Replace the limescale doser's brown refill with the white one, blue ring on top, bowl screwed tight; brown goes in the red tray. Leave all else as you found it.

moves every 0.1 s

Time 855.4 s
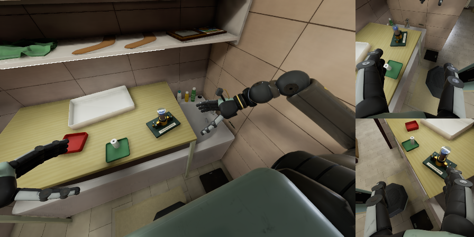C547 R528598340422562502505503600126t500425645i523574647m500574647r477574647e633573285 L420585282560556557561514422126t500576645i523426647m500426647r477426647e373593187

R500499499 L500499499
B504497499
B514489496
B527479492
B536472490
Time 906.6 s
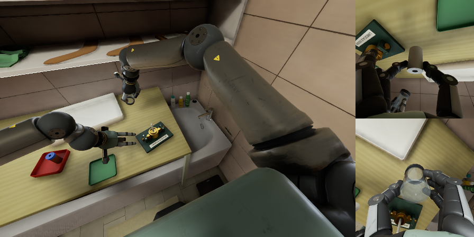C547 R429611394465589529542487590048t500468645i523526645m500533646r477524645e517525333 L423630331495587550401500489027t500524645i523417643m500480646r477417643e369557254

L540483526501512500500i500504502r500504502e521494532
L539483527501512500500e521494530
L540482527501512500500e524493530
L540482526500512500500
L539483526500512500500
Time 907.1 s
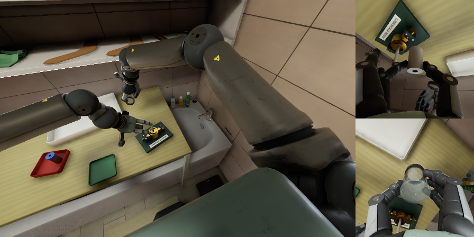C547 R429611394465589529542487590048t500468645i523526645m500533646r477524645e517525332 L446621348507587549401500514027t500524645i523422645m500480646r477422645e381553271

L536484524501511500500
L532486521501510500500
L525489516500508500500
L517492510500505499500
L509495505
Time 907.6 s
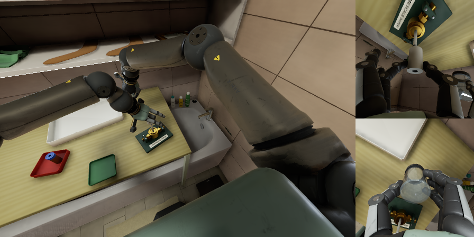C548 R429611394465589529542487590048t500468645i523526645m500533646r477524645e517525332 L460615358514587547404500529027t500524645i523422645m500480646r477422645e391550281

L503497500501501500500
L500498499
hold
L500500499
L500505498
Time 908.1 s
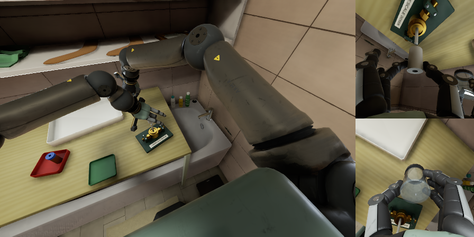C547 R429611394465589529542487590048t500468645i523526645m500533646r477524645e517525332 L462614359515586548405500531027t500524645i523422645m500480646r477422645e392550281

L500509498499499500500
L499510498
L500510498500500501500
L500511498
L501511498500500500500
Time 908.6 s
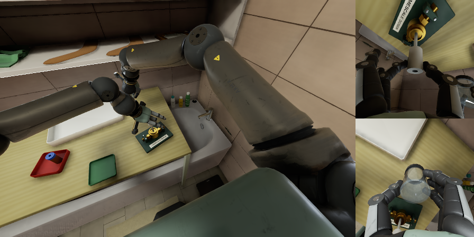C547 R429611394465589529542487590048t500468645i523526645m500533646r477524645e517525332 L461620359515587547405500530027t500524645i523422645m500480646r477422645e392554281

L501514499e500506500
L500519499
L501521499
L500521499
L500519499
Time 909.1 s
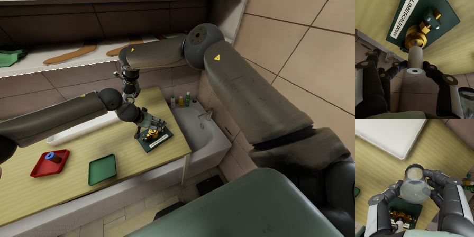C547 R429610394465589529542487590048t500468645i523526645m500533646r477524645e517524332 L461630359515587547405500530027t500524645i523422645m500480646r477422645e392558281

L500518498
L500513499
L500509499t500492498m500512497
L501504499t500497499m500504499
Lt500501500m500500499
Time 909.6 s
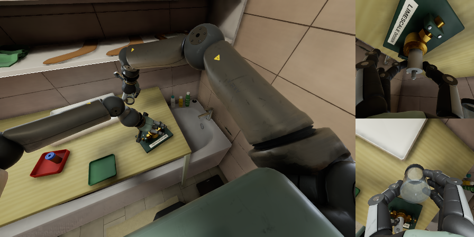C547 R429610394465589529542487590048t500468645i523526645m500533646r477524645e517524332 L461637359515587547405500530027t500524645i523422645m500479647r477422645e392563281

Lm500500499
Lt500501500m500499500
Lt500501500
Lt500504500m500498500
Lt500506500i500492496m500495500r500492496
Lt500504500i500485491r500485491
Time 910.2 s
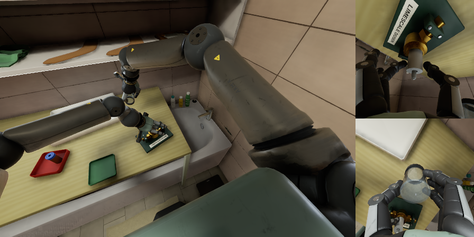C547 R429610394465589529542487590048t500468645i523526645m500533646r477524645e517524332 L461637359515587547405500530037t500529645i523418643m500474646r477418643e392563281

L500499499t500502500i500484490r500484490
Li500485490r500485490
Li500489492r500489492
hold
Li500496497r500496497
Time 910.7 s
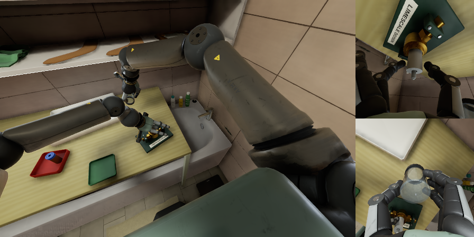C547 R429610394465589529542487590048t500468645i523526645m500533646r477524645e517524332 L461637359515587547405500530040t500530645i523399630m500472647r477399630e392563280

Li500497498r500497498
hold
hold
hold
L500500498
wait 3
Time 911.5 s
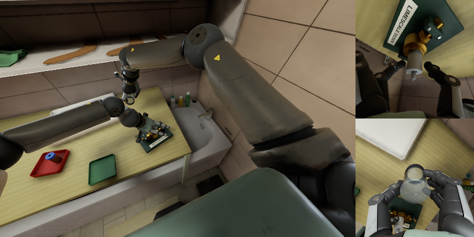C547 R429610394465589529542487590048t500468645i523526645m500533646r477524645e517524332 L461637358515587547405500530040t500530645i523398629m500472647r477398629e392563280

L500494499t500503500m500496500
L500489499t500507500m500493500
L501483499t500507500m500493500
L501478499m500495500
L501476499
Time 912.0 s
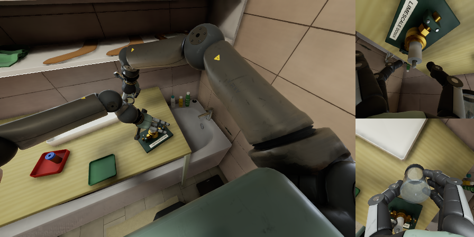C547 R429610394465589529542487590048t500468645i523526645m500533646r477524645e517524332 L461629358515587547405500530053t500536645i523398629m500465647r477398629e391559281

L499477499t500502500
L489481495500498500500
L475487491500495500500e486489488
L462495487500492500500e477495480
L455501484500491500500e473502474
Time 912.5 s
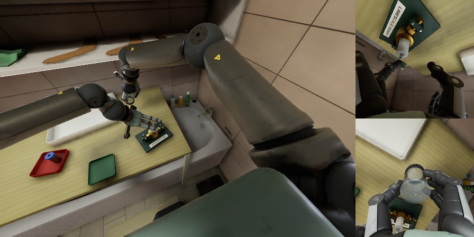C548 R429610394465589529542487590048t500468645i523526645m500533646r477524645e517524332 L448622354511587548402500522055t500537645i523398629m500464646r477398629e384554275

L452504484500491500500e473504471
L451506483500490500500e476505470
L452505483500490500500e477504469
L452505484500490501500e478503469
L452504484500490501500e480501469
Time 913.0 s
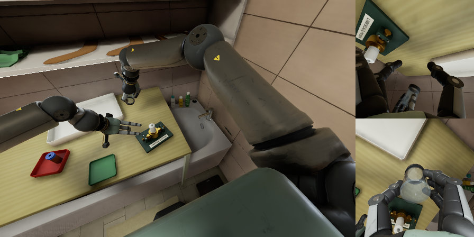C547 R429611394465589529542487590048t500468645i523526645m500533646r477524645e517525333 L421626346502587550400500503055t500537645i523398629m500464646r477398629e371556258

L452504484500490500500e482501468
L452505484500491500500e486503469
L452504484500491500500e487500469
L452504484500490501500
L452504484500490501500
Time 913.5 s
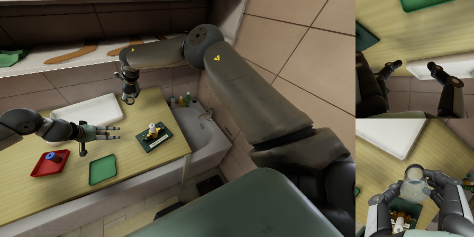C547 R429611394465589529542487590048t500468645i523526645m500533646r477524645e517525333 L394629337492587549401500485055t500537645i523398629m500464646r477398629e363556240

L452505484500490500500
L453504484500490500500
L453504484500490501500
L452504484500490501500
L452504484500491500500
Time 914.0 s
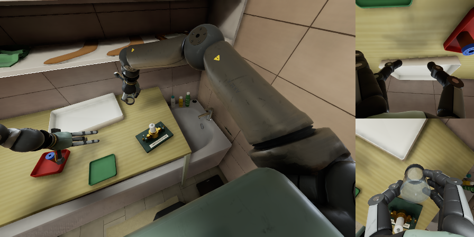C547 R429611394465589529542487590048t500468645i523526645m500533646r477524645e517525333 L367632328484587547406500467055t500537645i523398629m500464646r477398629e359557225

L452504484500491500500
L452504484501490500500e498496484
L453503484501490501500e499497487
L456502485500491501500
L460503487500492501500
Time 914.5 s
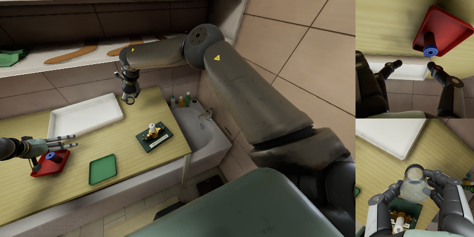C547 R429611394465589529542487590048t500468645i523526645m500533646r477524645e518525333 L341634320476587544413500451055t500537645i523398629m500464646r477398629e358556216

L470503490500494500500
L481501493500496500500
L490499496
L498498498500499501500
hold
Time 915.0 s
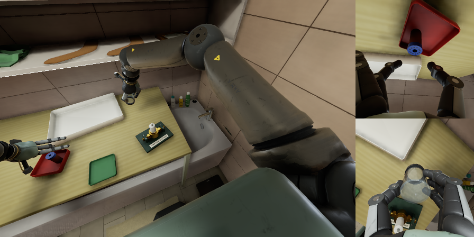C547 R429611394465589529542487590048t500468645i523526645m500533646r477524645e518525333 L333635317473587542415500447055t500537645i523398629m500464646r477398629e358556214

hold
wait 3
L502498500
hold
hold
hold
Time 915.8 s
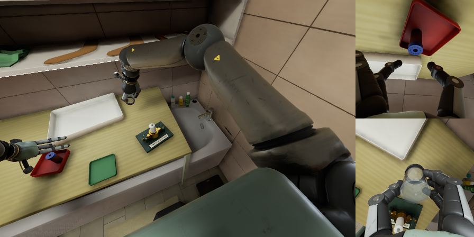C547 R429611394465589529542487590048t500468645i523526645m500533646r477524645e518525333 L333635318473587542415500447055t500537645i523398629m500464646r477398629e358556214

L503504499t500498500m500503500
L503510498t500494499i500502501m500508499r500502501
L503516498t500498500i500500499m500502500r500500499
L502518498t500501500i500498498m500498500r500498498
L502516499t500502500i500498498r500498498
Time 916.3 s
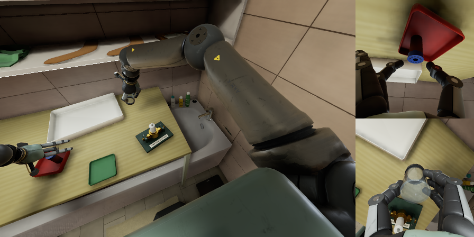C547 R429611394465589529542487590048t500468645i523526645m500533646r477524645e518525333 L334643317473587542415500447050t500535645i523401632m500467646r477401632e359558214

L502513499t500498500i500496497m500502500r500496497
L502507499t500494500m500507500
L501502499t500491500m500510500
L501500499t500489500m500511500
Lt500497500m500501500
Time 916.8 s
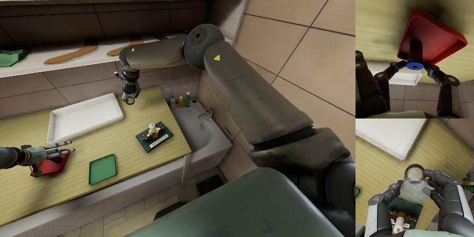C547 R429611394465589529542487590048t500468645i523526645m500533646r477524645e518525333 L334646317473587542415500447033t500527645i523398629m500476646r477398629e359560215

Lt500496499i500502501m500506498r500502501
Lt500493498i500505504m500512496r500505504
L501497500t500490497i500506505m500516495r500506505
L501493500t500490497i500506505m500514496r500506505
L502488500t500489497i500506505m500514496r500506505
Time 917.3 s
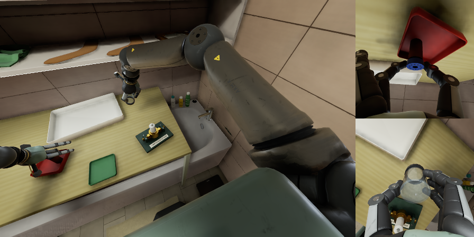C547 R429611394465589529542487590048t500468645i523526645m500533646r477524645e518525333 L334645317473587542415500447030t500526644i523403634m500478645r477403634e359560215

L502483499i500507505r500507505
L503480499i500507504r500507504
L513479503500502499500i500507504r500507504
L526481507500504499500i500507504r500507504
L539485512500507500500i500507504r500507504e500495511
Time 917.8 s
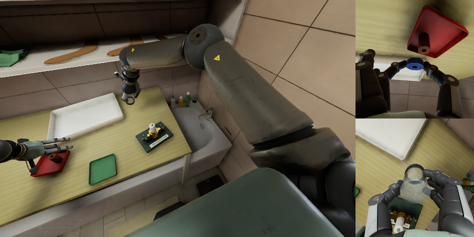C547 R429611394465589529542487590048t500468645i523526645m500533646r477524645e518525333 L341635320476587543413501450030t500525644i523415641m500478646r477415641e359557214

L546489515500509500500i500507504r500507504e500496514
L550491516500510500500i500506503r500506503e501498518
L551492515500510500500
L551492515500510500500
L550492514500509500500
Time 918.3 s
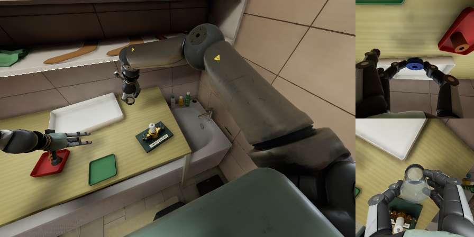C547 R429610394465589529542487590048t500468645i523526645m500533646r477524645e518524333 L368631329484587547406500467030t500525644i523421645m500478646r477421645e359556223

L550492515500510500500
L551491515500510500500
L551491515500510500500
L551492515500510499500e508496531
L550492515500509499500e511497533
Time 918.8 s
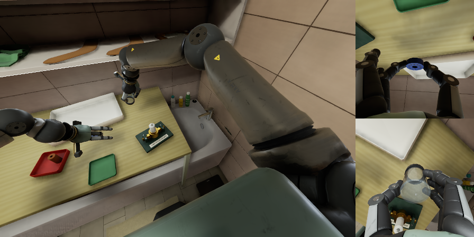C547 R429610394465589529542487590048t500468645i523526645m500533646r477524645e517524333 L395627337493587550401501485030t500525644i523421645m500478646r477421645e362555237

L550491516500509500500e511498534
L550492515500510500500
L551492515500510500500
L550491516500510500500
L550493516500510500500
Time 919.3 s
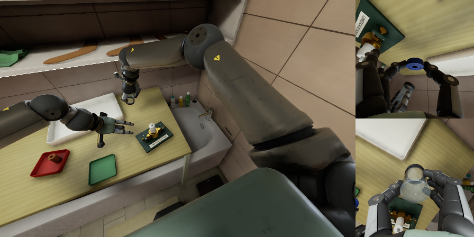C547 R429611394465589529542487590048t500468645i523526645m500533646r477524645e517524333 L422623346502587550400500503030t500525644i523421645m500478646r477421645e369555255

L550494515500510500500
L551495515500510500500e525497534
L551497515501510500500e526496532
L550499515501510500500
L547501514500509500500
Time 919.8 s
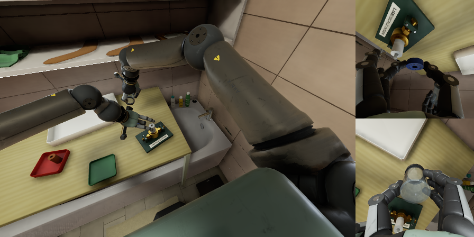C547 R429611394465589529542487590048t500468645i523526645m500533646r477524645e517525332 L448622355511587549402500522030t500525644i523421645m500478646r477421645e382554273

R501498499 L543500513500508499500
L533500509501506500500
L521500506501504500500
L510500502
hold
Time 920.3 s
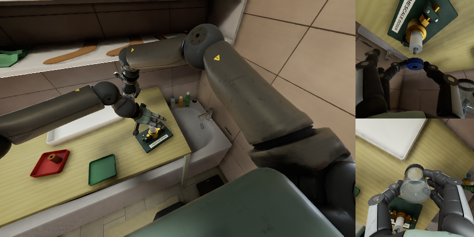C547 R429611394465589529542487590048t500468645i523526645m500533646r477524645e517524332 L461623359515586548405500530030t500525644i523421645m500478646r477421645e391555281

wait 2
L501499499
hold
L500500498
L500500498
hold
